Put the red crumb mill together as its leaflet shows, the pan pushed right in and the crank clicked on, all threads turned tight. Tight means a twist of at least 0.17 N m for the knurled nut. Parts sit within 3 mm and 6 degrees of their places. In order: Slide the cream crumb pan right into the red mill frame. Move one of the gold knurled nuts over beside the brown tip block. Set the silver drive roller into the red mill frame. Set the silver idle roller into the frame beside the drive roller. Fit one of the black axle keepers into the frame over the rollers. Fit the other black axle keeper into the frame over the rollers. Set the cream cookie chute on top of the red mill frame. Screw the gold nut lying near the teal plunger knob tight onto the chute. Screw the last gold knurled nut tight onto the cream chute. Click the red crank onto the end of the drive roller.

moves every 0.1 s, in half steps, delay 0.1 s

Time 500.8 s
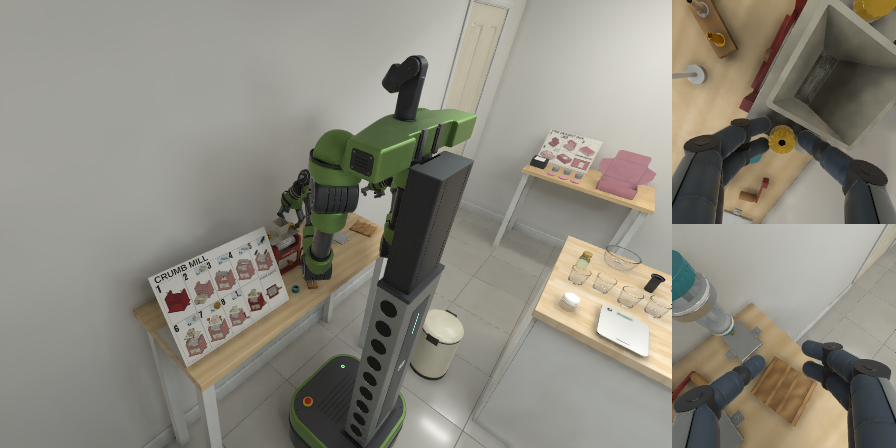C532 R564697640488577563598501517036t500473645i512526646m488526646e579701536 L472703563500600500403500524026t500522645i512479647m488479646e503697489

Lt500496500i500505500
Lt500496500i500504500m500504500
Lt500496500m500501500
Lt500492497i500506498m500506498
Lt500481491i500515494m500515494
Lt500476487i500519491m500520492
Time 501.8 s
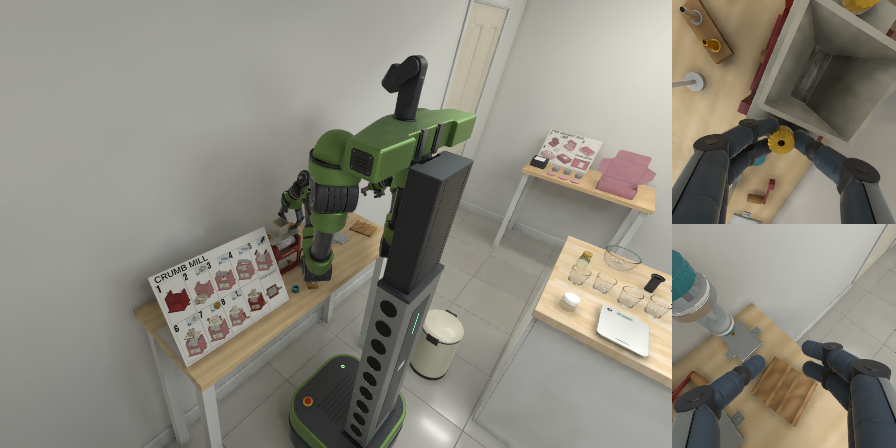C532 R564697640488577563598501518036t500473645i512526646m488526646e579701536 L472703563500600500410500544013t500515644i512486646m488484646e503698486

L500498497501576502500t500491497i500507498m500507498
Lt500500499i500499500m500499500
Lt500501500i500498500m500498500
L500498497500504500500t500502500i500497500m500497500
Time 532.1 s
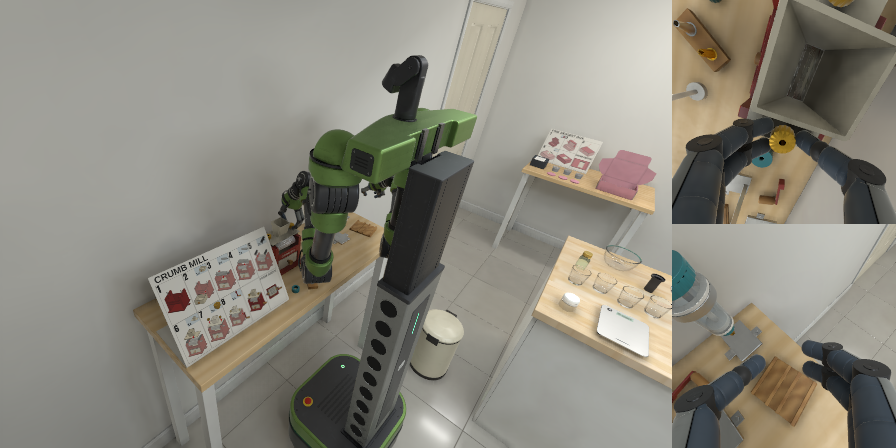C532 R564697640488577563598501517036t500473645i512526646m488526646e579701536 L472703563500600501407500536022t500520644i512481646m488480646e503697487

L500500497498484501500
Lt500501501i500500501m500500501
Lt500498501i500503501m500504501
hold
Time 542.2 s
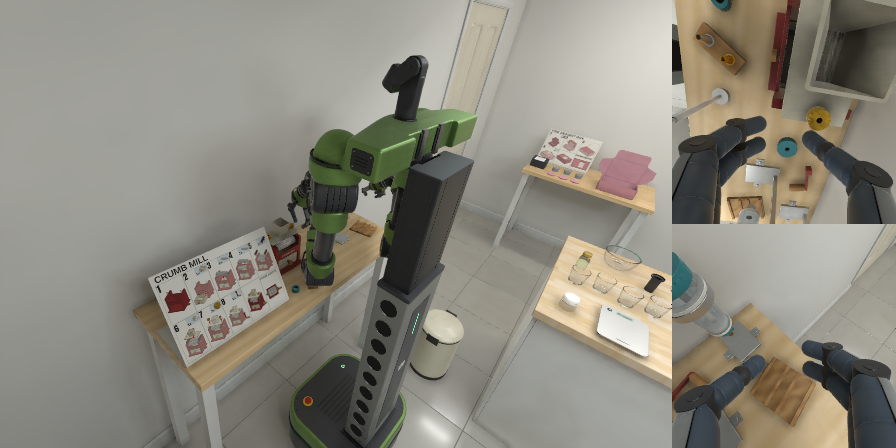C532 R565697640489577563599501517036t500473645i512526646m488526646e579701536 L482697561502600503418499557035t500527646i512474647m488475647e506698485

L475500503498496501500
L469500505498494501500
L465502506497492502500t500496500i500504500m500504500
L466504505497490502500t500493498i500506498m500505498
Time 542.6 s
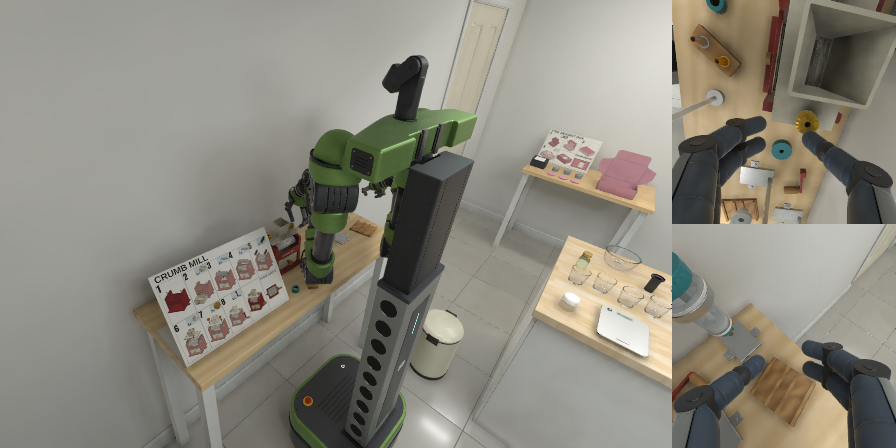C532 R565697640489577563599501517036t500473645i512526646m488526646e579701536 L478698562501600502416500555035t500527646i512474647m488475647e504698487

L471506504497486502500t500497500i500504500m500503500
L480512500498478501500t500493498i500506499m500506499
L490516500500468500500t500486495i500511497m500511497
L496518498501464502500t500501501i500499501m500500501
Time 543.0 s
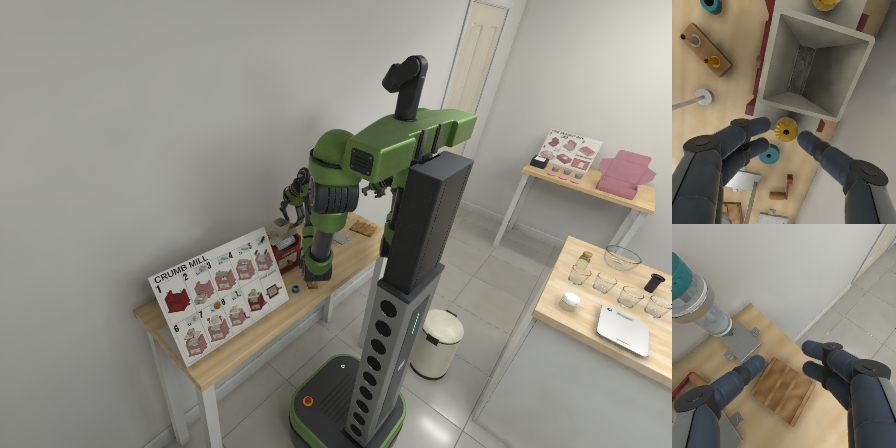C532 R565697640489577563599501517036t500473645i512526646m488526646e579701536 L473699563500600500412500548026t500522645i512479646m488479646e503697488

L499516498501464502500i500496501
L500514497500472500500t500510504m500493502
L500512497500480500500t500506502
Lt500502500i500499500
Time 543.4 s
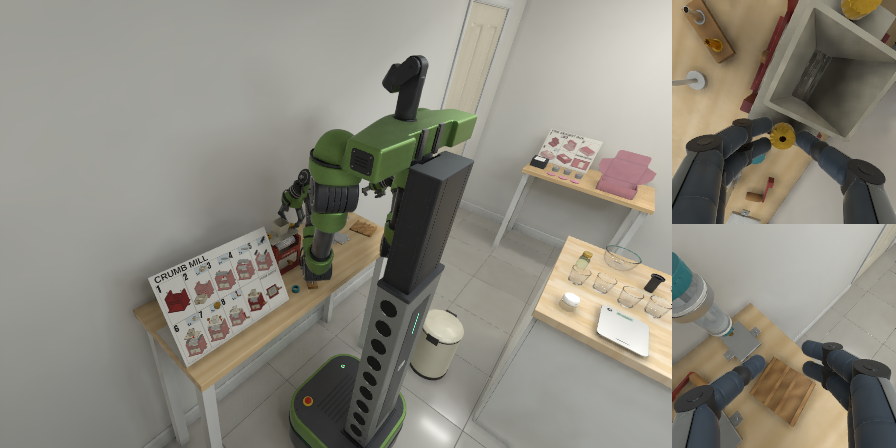C532 R565697640489577563599501517036t500473645i512526646m488526646e579701536 L472702563500600500404499529025t500521645i512480646m488480647e504697489

hold
Lt500499499
Lt500495500i500504500m500504500
Li500505500m500505500
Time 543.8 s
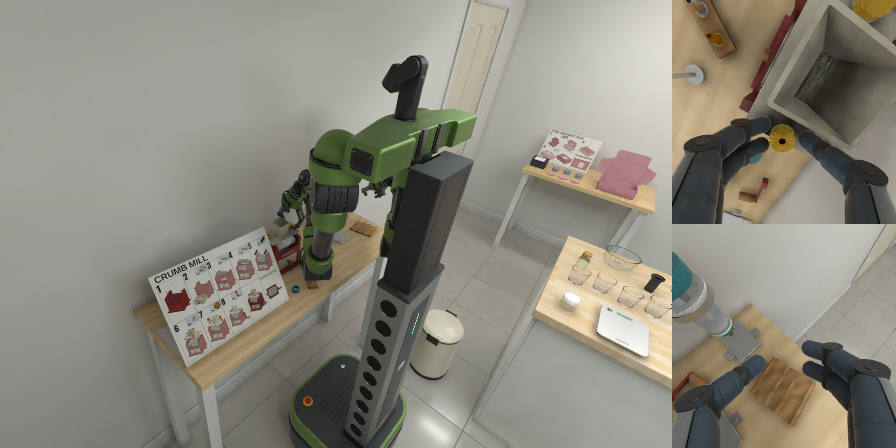C532 R565697640489577563599501517036t500473645i512526646m488526646e579701536 L472703563499600500403499525028t500523645i512479647m488478647e504697489

Lt500495500m500505500
Lt500495500i500505500m500505500
Lt500496499i500502499m500502499
Lt500487495i500509497m500509497
L500498497500506500500t500479489i500515493m500516493
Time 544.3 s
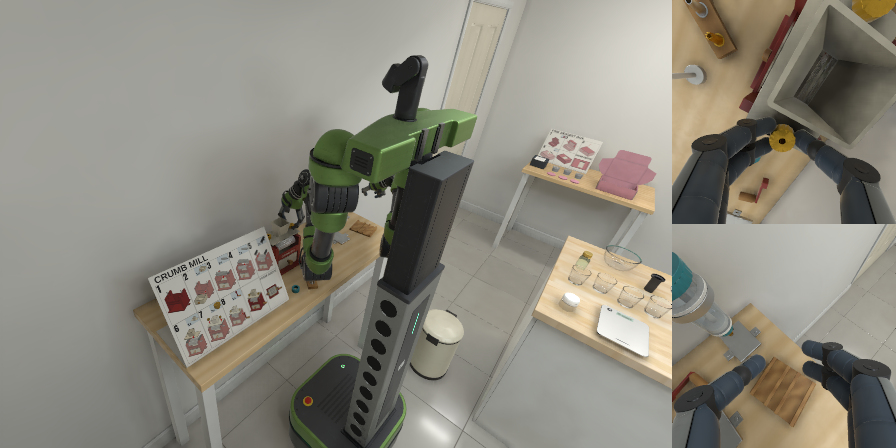C532 R565697640489577563599501517036t500473645i512526646m488526646e579701536 L472703563499600500403499525017t500518646i512484647m488483647e504697489

L500498497500534500500i500515494
L502498496500566500500t500481491i500515494m500516494
L502496496500588500500t500481491
L502496496501592502500t500485494i500512496m500512496
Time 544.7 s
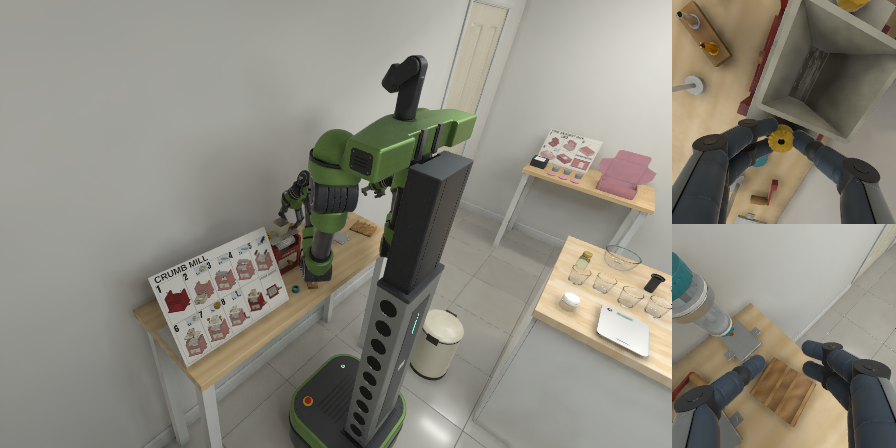C532 R564697640489577563599501517036t500473645i512526646m488526646e579701536 L472703563500600500409500541013t500515644i512486646m488485646e504697487

L502496496501566502500t500495498i500504499m500504499
L501498494501536502500t500501500i500499500m500498500
Lt500501500i500499500m500497500
Lt500502499i500498499m500495500
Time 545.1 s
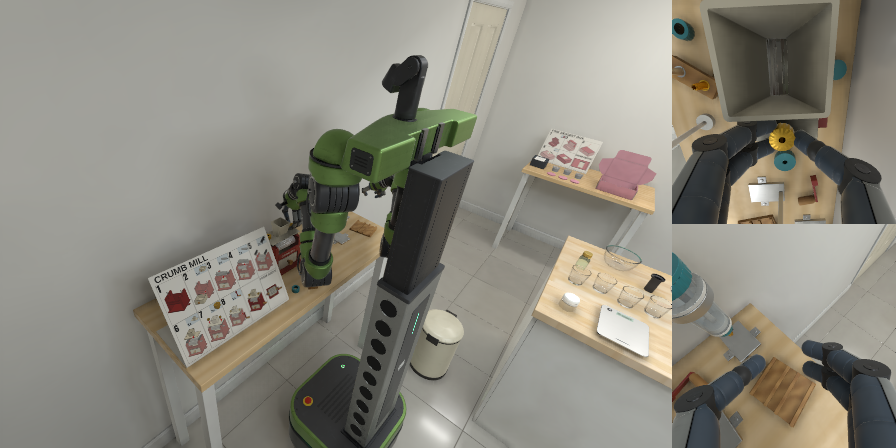C532 R565697640489577563599501517036t500473645i512526646m488526646e579701536 L473703564499600500434499575017t500518645i512484646m488485646e503698483

Lt500501499i500498499
hold
Lm500499500
L500498497500494500500
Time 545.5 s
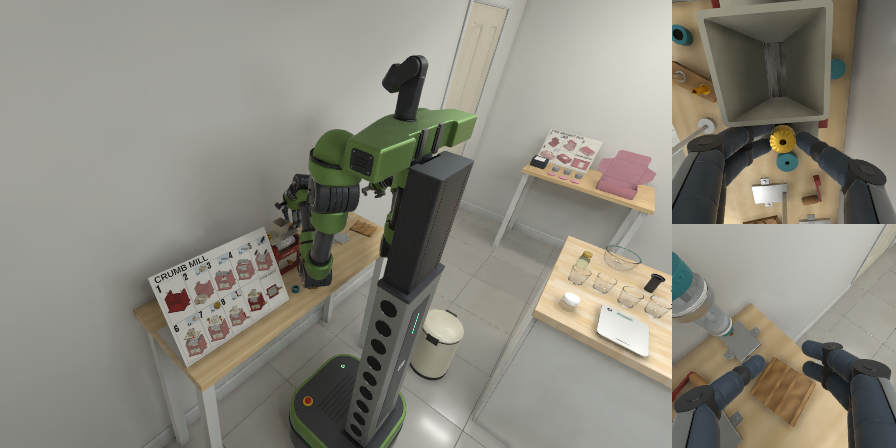C532 R565697640489577563599501517036t500473645i512526646m488526646e579701536 L472703563499600500435499576021t500520644i512482645m488481646e503699483

L502498496500466500500
L502498496502434499500
L502498499502412499500
L502498499500408500500
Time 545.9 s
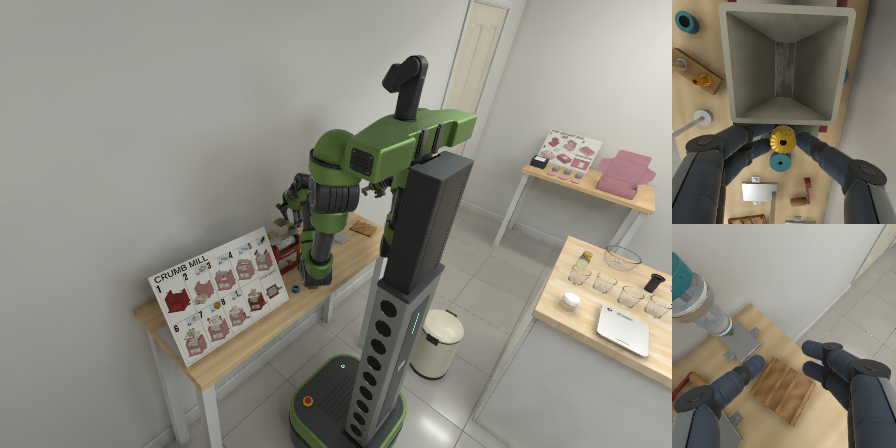C532 R565697640489577563599501517036t500473645i512526646m488526646e579701536 L472703563500600500422500563022t500520644i512482645m488481646e503698484

L502498499500434500500
hold
L500500497
Lt500503501i500501501m500503500
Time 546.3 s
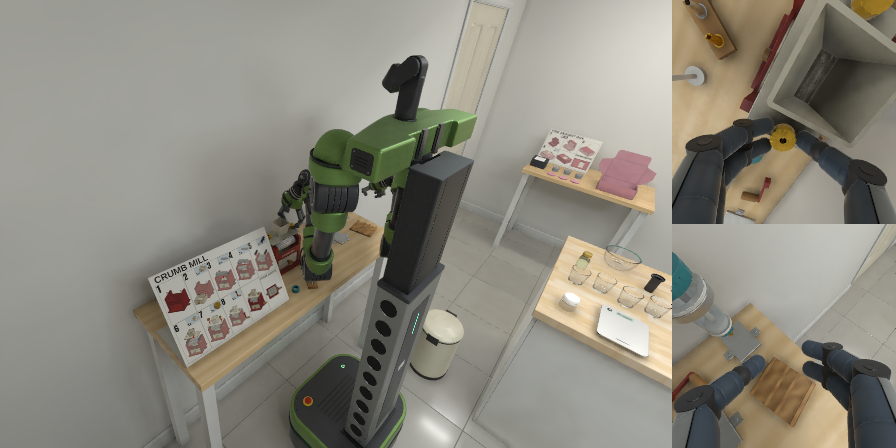C532 R565697640489577563599501517036t500473645i512526646m488526646e579701536 L473703563500600501403500525022t500520644i512482645m488481646e504697489

Li500502501
Li500503501m500504500
Lt500502501i500504501m500504501
Lt500493498i500505498m500504498
Lt500481493i500513495m500513495
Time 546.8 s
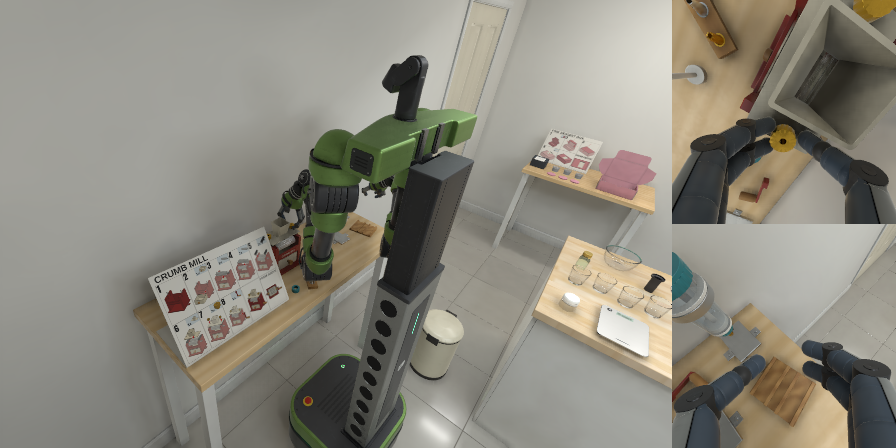C532 R565697640489577563599501517036t500473645i512526646m488526646e579701536 L473703563500600500403500525022t500523645i512484647m488484646e504697489

Lt500470485i500522489m500522489
Lt500470484i500523488m500524488
L500496497500504500500t500471484i500525488m500525488
L500496497500532500500t500472485
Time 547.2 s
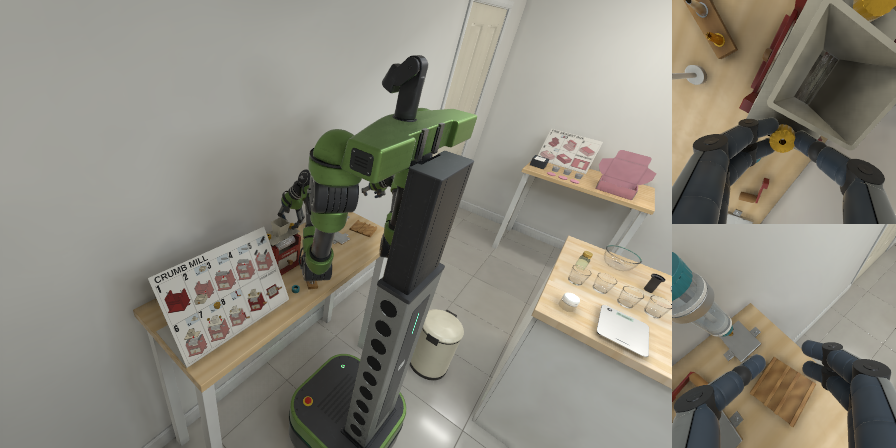C532 R564697640489577563599501517036t500473645i512526646m488526646e579701536 L472703563500600500403500525014t500517643i512486645m488486645e504697489

L500496497501566502500i500524489
L500496497501588502500i500522489
L499496496501592502500t500479490i500517492m500518492
L499496496501566502500t500493497i500507498m500505498
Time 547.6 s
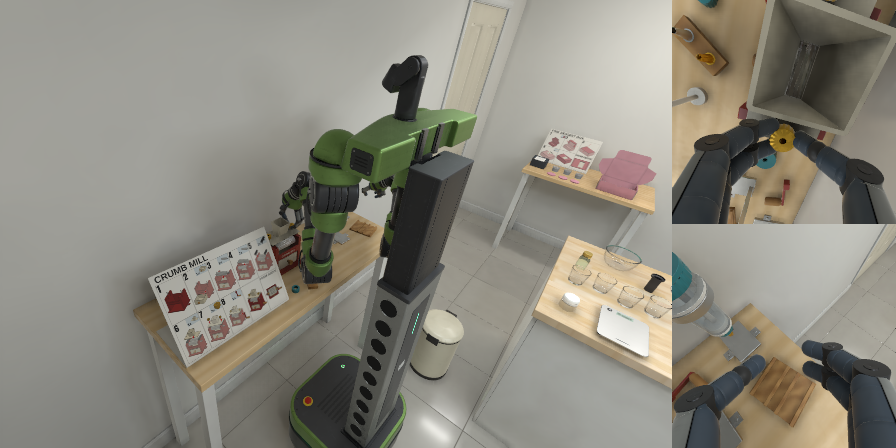C532 R565697640489577563599501517036t500473645i512526646m488526646e579701536 L473703564500600500420500559012t500516643i512487645m488488645e503698484

Lt500501500i500501500m500497501
Lt500502500i500500499m500495500
Lt500502500i500500499
L498500494500502500500m500497500
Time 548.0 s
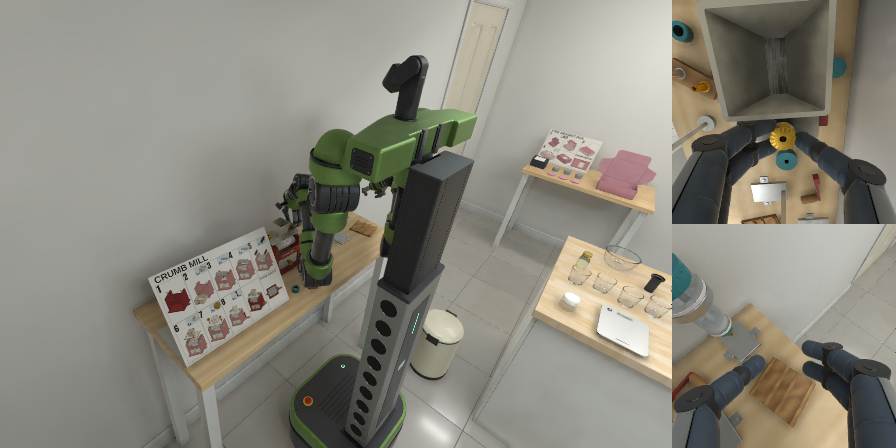C532 R565697640489577563599501517036t500473645i512526646m488526646e579701536 L473703564500600500434499575017t500519643i512484646m488486646e503698483

L499500496500496500500
L500500497500468500500
L500498497500434500500
L500498497500412500500m500501500
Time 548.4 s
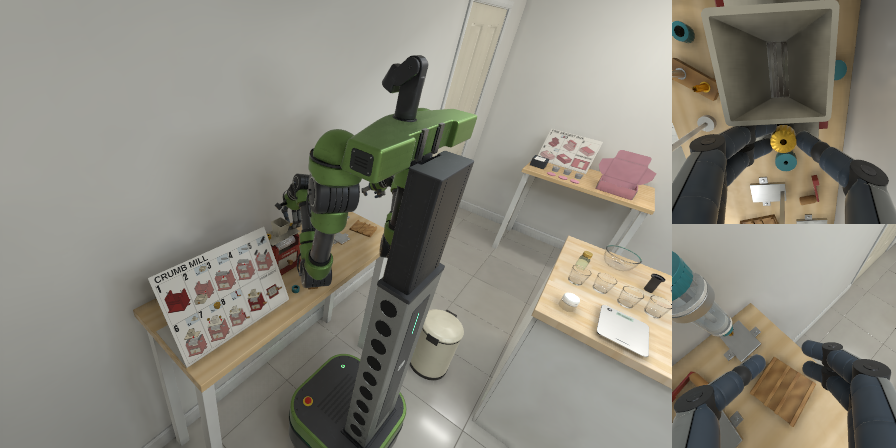C532 R564697640489577563599501517036t500473645i512526646m488526646e579701536 L472703563500600500427500568019t500520643i512484645m488482646e503698484

L502498499500408500500
L502498499500434500500t500499500
hold
hold
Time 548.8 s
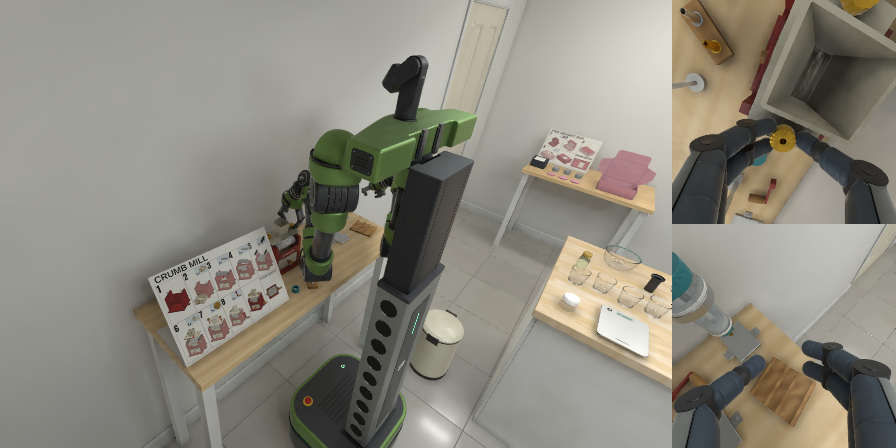C532 R565697640489577563599501517036t500473645i512526646m488526646e579701536 L473703563500600500404500527019t500520643i512484645m488483646e504697489

Lt500505502i500497501m500502501
L500500497t500498500i500503499m500503499
Lt500487495i500511496m500511496
Lt500476489i500519492m500518492
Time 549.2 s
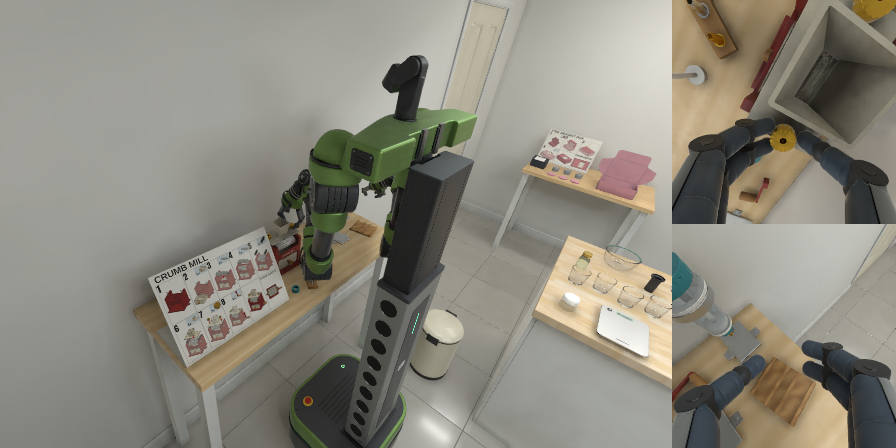C532 R565697640489577563599501517036t500473645i512526646m488526646e579701536 L473703563500600500403500525017t500519644i512485645m488485646e504697489

Lt500478490i500518493m500518492
Lt500481492i500516494m500517493
L500498497501504502500
L500498497501532502500
L500498497500566500500
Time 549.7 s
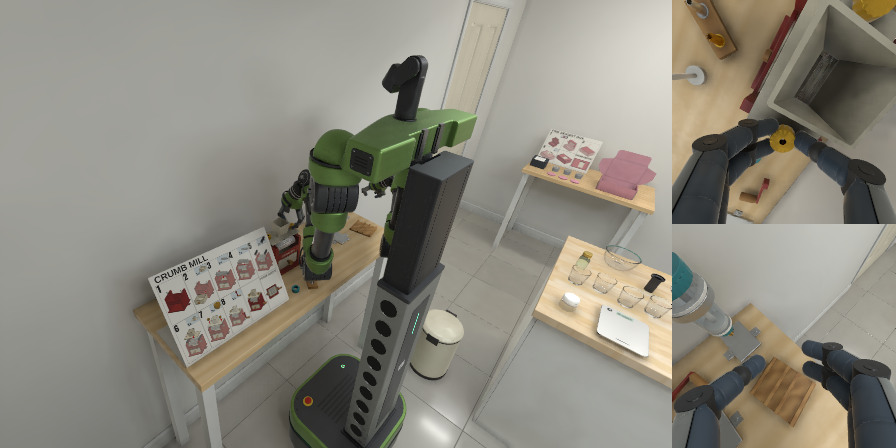C532 R565697640489577563599501517036t500473645i512526646m488526646e579701536 L473703563500600500403500526015t500517643i512486645m488485645e504697489

L500498497500590500500
L500498497501592502500
L499498496501566502500t500478490i500518492m500517493
Lt500476488i500522490m500517492
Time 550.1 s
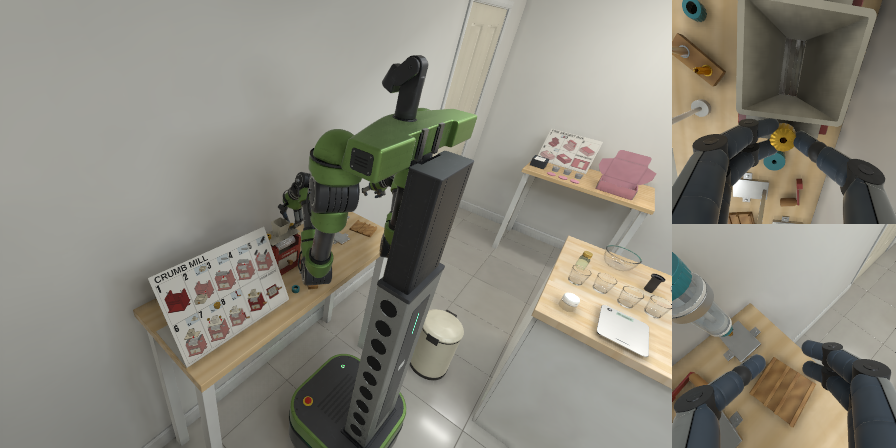C532 R565697640489577563599501517036t500473645i512526646m488526646e579701536 L473703564500600500424500565013t500517643i512486645m488488645e503698484

Lt500473486i500525488m500519491
Lm500518491
hold
Lt500479490i500519491m500514493
Lt500493497i500507498m500505498
Lt500501500i500499500m500499500
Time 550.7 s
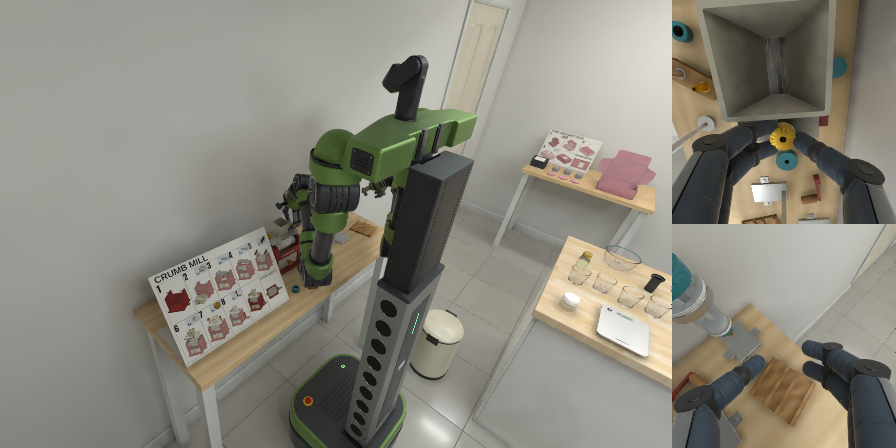C532 R565697640489577563599501517036t500473645i512526646m488526646e579701536 L473703564500600500434500575012t500517643i512486645m488489645e503698483

Lt500502500i500498500m500498500
Lm500498500
hold
L498498494500496500500
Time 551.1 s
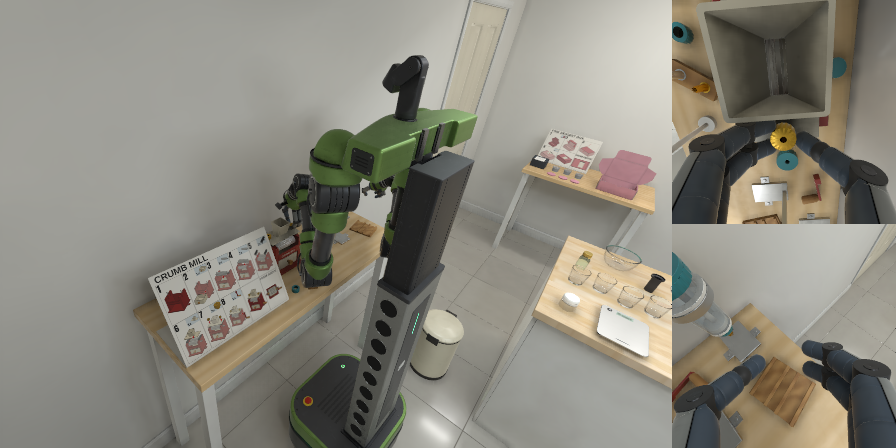C532 R565697640489577563599501517036t500473645i512526646m488526646e579701536 L473703564500600500434499575018t500520643i512483646m488486645e503698483

L498498494500466500500
L498498494500434500500
L499500496500410500500
L500500497500408500500m500502499
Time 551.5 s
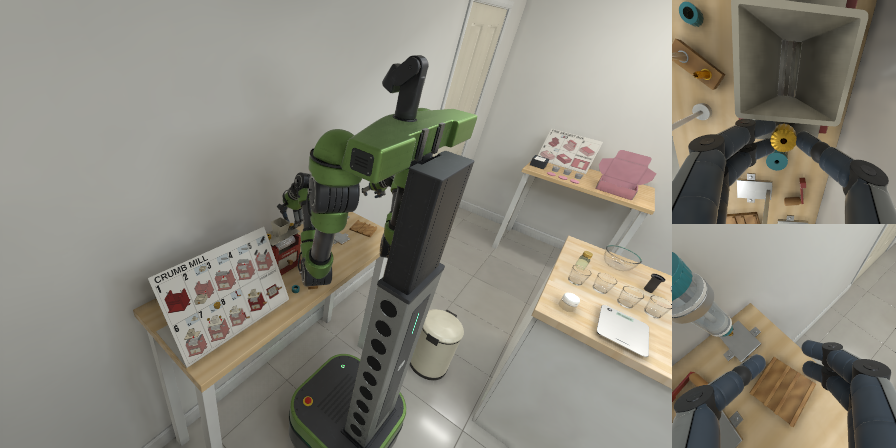C532 R565697640489577563599501517036t500473645i512526646m488526646e579701536 L473703563500600500414500551019t500520643i512483645m488485645e504698486

L499498498501434502500
Lm500503499
Lm500504498
Lt500505502i500502501m500499501
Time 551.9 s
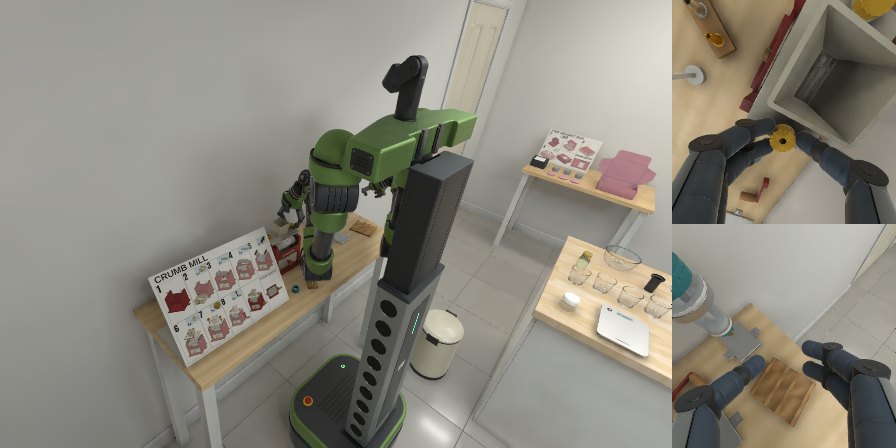C532 R565697640489577563599501517036t500473645i512526646m488526646e579701536 L473703563499600501403499525019t500520643i512483646m488484645e504697489

Lt500498501i500503500m500503500
Lt500485495i500513496m500513496
L500500497t500472486i500522490m500523490
Lt500472484i500524488m500525488
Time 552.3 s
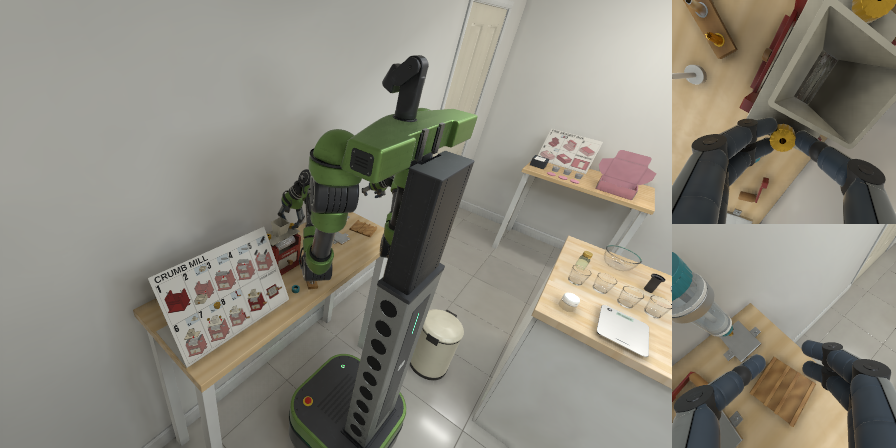C532 R565697640489577563599501517036t500473645i512526646m488526646e579701536 L472703563499600500403499525015t500517643i512486646m488485646e504697489

Lt500476489i500521491m500523490
L502498499500504500500t500479491i500519492m500522491
L502498499500534500500t500476488i500521490m500525489
L502498499500566500500t500472485i500523489m500527487
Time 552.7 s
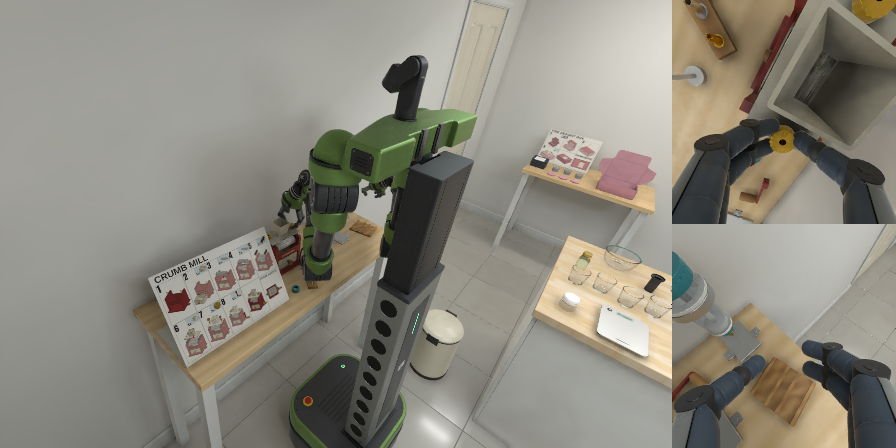C532 R565697640489577563599501517036t500473645i512526646m488526646e579701536 L473703563500600500405500530014t500517643i512487645m488486646e504697488

L500498497500590500500m500526488
L500498497501592502500i500521489m500525488
L499498496501566502500t500473486m500522489
L498498494501534502500t500474487m500519491
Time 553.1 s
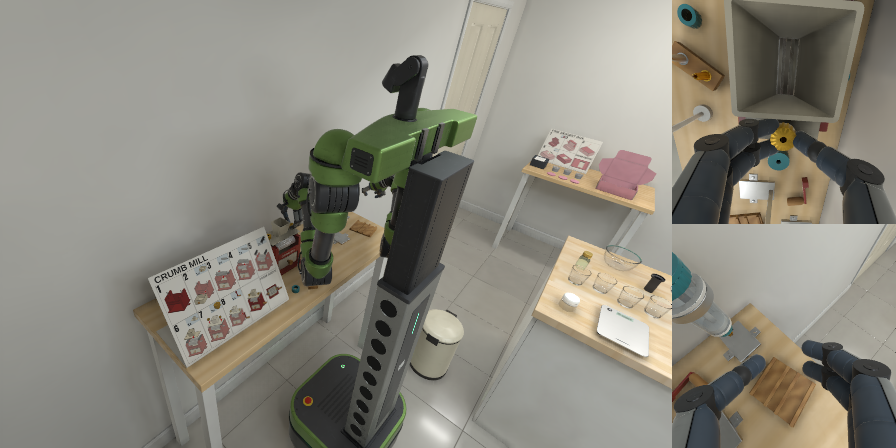C532 R565697640489577563599501517036t500473645i512526646m488526646e579701536 L473703564500600500431500572012t500517643i512486645m488490645e503698483

hold
Lt500476488i500523490m500517492
Lm500516492
Lt500481492i500517493m500513494
Lt500493498i500506498m500504498
Lt500501500i500499500m500499500
Lt500502500i500498500m500498500
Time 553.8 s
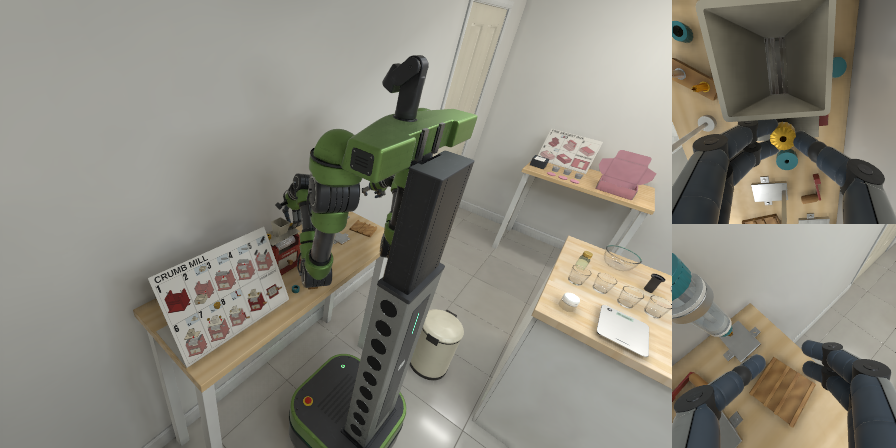C532 R565697640489577563599501517036t500473645i512526646m488526646e579701536 L473703564500600500434499575013t500517643i512485646m488489645e503698483

Lt500502500i500498500m500498500
hold
L496500495500494500500
L498500494500466500500
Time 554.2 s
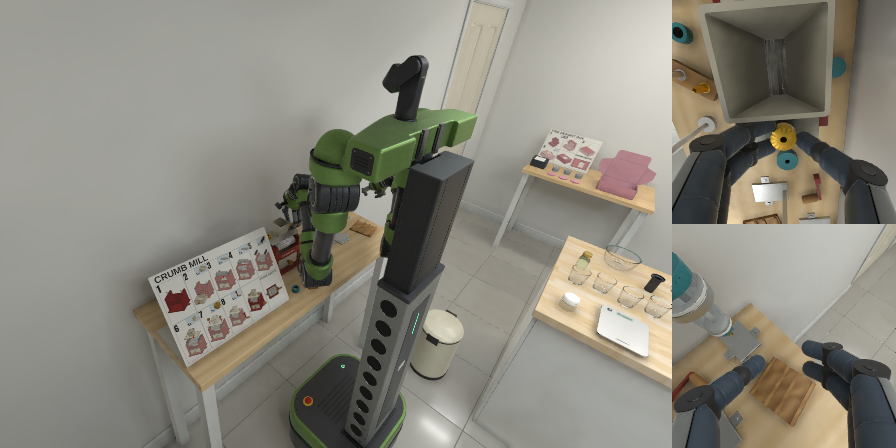C532 R565697640489577563599501517036t500473645i512526646m488526646e579701536 L473703563499600501435499576019t500520644i512483646m488486646e503698483

L498500494500434500500
L499500496500412500500m500501499
L499500498500408500500
L499498498500434500500
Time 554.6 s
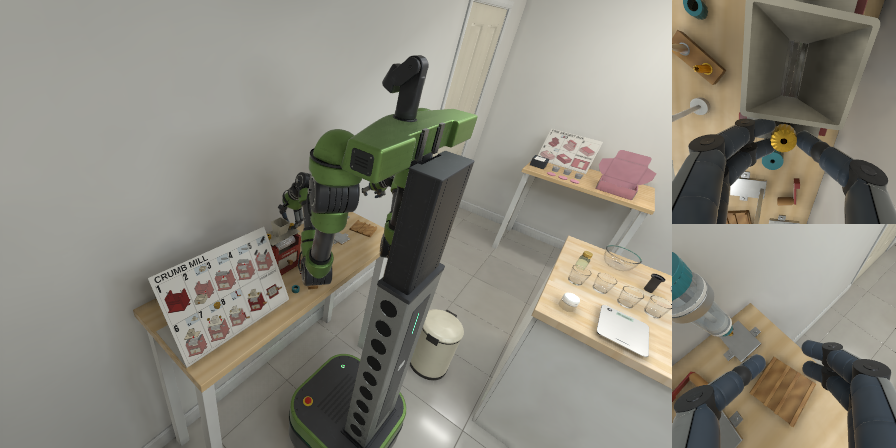C532 R565697640489577563599501517036t500473645i512526646m488526646e579701536 L473703563500600501414500552019t500520644i512483646m488485646e504698485

Lt500500499
L500498497498488501500m500504499
Lt500500502i500503501m500499501
Lt500498503m500498501
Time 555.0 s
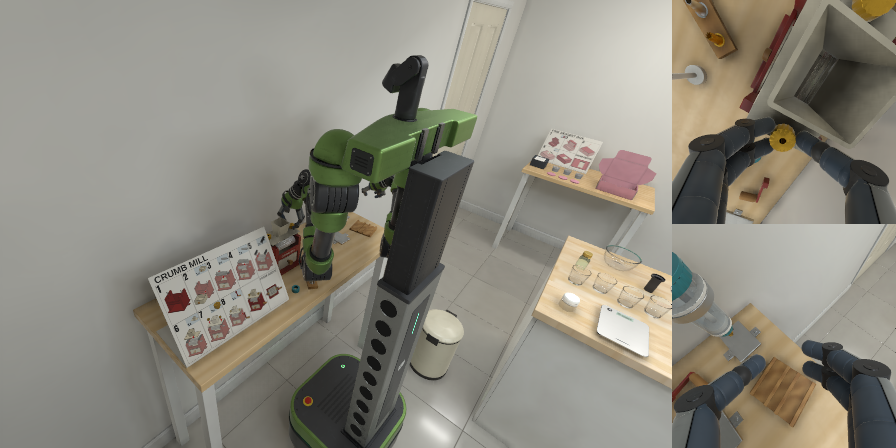C532 R565697640489577563599501517036t500473645i512526646m488526646e579701536 L473703563500600500403500525020t500520643i512483646m488484646e504697489

Lt500500501i500502499m500502499
Lt500491496i500508496m500510496
L500500497500506500500t500489494i500510495m500512496
L500500497500534500500t500489495i500510496
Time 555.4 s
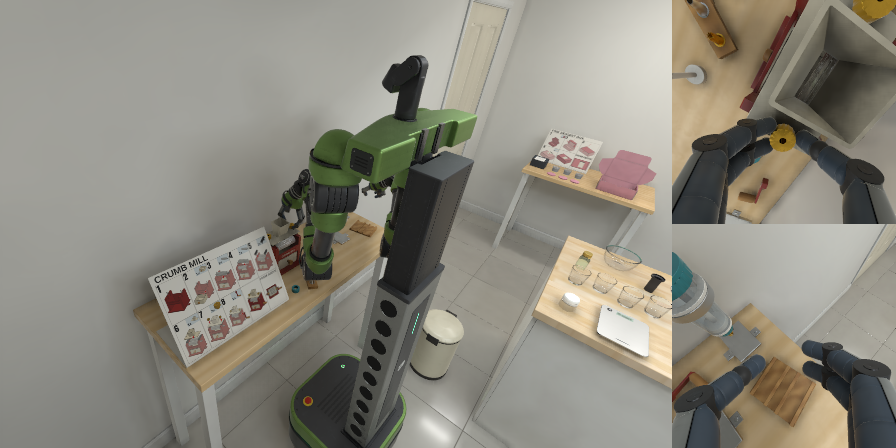C532 R565697640489577563599501517036t500473645i512526646m488526646e579701536 L473703563499600500403499524017t500518644i512485646m488484645e504697489

L500498497502566499500t500486494i500513495m500513495
L500498497500590500500t500482492i500515494m500515494
L499498496501592502500i500516493m500515494
L499496496501566502500t500479490i500518492m500516493
